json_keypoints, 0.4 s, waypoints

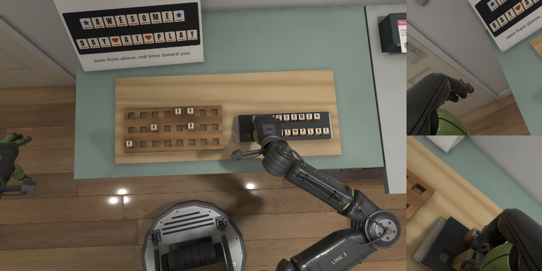R 455 -321 73, 0 -1 -100, 99 -17 0, 5, tips 16 32 124, 16 59 126, 7 45 62, -10 43 56, -22 42 51. L 481 313 244, 0 0 -100, -100 0 0, 96, tips 15 12 123, 21 -106 124, 4 -106 125, -13 -107 122, -28 -104 102. Base. Camera 329 -125 1060, 15 -3 -99, -20 -98 -1
{"right": {"points": [454.7, -320.4, 193.0, 442.3, -318.9, 73.0, 467.4, -323.1, 73.0], "thumb": [15.9, 31.8, 124.1], "index": [15.8, 59.3, 125.9], "middle": [6.5, 45.2, 62.4], "ring": [-10.4, 43.0, 56.0], "little": [-22.1, 41.9, 50.9]}, "left": {"points": [481.1, 312.5, 363.9, 422.9, 312.5, 244.0, 538.9, 312.5, 243.8], "thumb": [15.1, 12.0, 123.1], "index": [21.1, -105.6, 124.2], "middle": [4.0, -106.2, 125.3], "ring": [-12.5, -106.9, 121.5], "little": [-28.1, -104.4, 102.2]}, "base": [0.0, 0.0, 0.000]}

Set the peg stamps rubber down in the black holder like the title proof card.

{"right": {"points": [454.6, -320.1, 182.8, 445.0, -319.1, 62.8, 464.8, -322.5, 62.8], "thumb": [17.8, 46.6, 119.3], "index": [18.2, 44.1, 120.7], "middle": [6.5, 45.2, 62.3], "ring": [-10.7, 42.5, 55.6], "little": [-21.7, 41.9, 50.9]}, "left": {"points": [481.0, 312.4, 364.0, 422.7, 312.4, 244.1, 538.7, 312.4, 243.9]}}
